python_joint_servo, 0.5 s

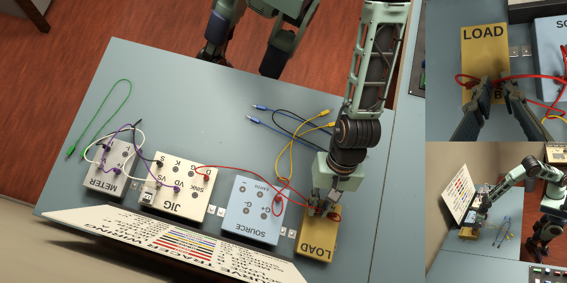R joints -65 53 -22 85 20 21 9, 500 494 880, 38 21 -90, 48 -88 0, 18. Torso joints 389. Base. Camera 729 342 1772, -23 -18 -95, -58 81 -1
arm.servo_j([-1.133, 0.934, -0.391, 1.490, 0.345, 0.360, 0.153])
arm.gripper.move(0.018)
torso.move(0.389)
base.move(0.000, 0.000, 0.000)

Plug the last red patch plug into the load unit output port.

arm.servo_j([-0.965, 1.148, -0.340, 0.925, 0.327, 1.009, 0.162])
